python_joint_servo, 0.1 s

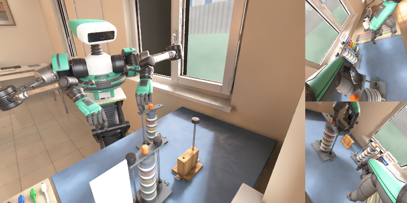R joints 75 53 -65 125 64 -70 29, 453 -74 214, 1 0 -100, 76 64 1, 49, tips 15 3 124, 15 90 125, 6 44 75, -10 40 66, -22 39 59. L joints 123 65 -109 127 81 -55 36, 453 137 256, -1 -1 -100, -86 52 0, 15, tips 15 -24 124, 15 -65 125, 7 -44 66, -10 -41 58, -21 -40 53. Torso joints 246. Base. Camera 1095 -56 583, -85 33 -41, 38 92 -5
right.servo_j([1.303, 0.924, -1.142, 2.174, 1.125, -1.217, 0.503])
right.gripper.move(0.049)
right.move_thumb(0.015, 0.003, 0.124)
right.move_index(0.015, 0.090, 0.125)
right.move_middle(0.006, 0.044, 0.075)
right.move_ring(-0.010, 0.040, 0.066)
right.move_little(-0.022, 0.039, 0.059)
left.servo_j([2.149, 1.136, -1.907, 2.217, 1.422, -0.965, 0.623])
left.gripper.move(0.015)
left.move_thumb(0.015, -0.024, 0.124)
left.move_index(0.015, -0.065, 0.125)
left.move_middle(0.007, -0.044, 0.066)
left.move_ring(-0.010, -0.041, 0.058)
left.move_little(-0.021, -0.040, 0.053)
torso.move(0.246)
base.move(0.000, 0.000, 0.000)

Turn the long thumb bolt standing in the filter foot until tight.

right.servo_j([1.303, 0.924, -1.142, 2.174, 1.124, -1.218, 0.503])
right.move_ring(-0.010, 0.040, 0.065)
right.move_little(-0.021, 0.039, 0.059)
left.servo_j([2.065, 1.151, -1.841, 2.082, 1.785, -0.909, -0.055])
left.gripper.move(0.000)
left.move_thumb(0.017, -0.041, 0.119)
left.move_index(0.018, -0.049, 0.120)
left.move_middle(0.007, -0.044, 0.063)
left.move_ring(-0.010, -0.041, 0.057)
left.move_little(-0.021, -0.041, 0.052)
